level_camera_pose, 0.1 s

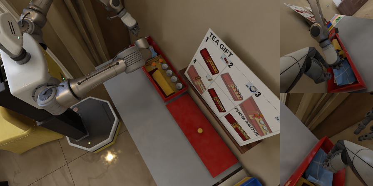R -48 1092 800, 28 96 2, -46 11 88, 0, tips 17 44 134, 19 56 135, 7 47 74, -11 45 65. L -95 965 869, 26 96 4, -67 15 73, 7, tips 16 -34 134, 17 -67 136, 7 -47 80, -11 -43 71. Base. Camera 1169, -6 92 39, 100 6 0
R488773450528596502454511588000t500500500i500500500m500500500r500500500 L476741467526596504433515573007t500500500i500500500m500500500r500500500 B500500500

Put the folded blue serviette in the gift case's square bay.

R488774450528596502454511588000t501504499i500496499 Lm500500499
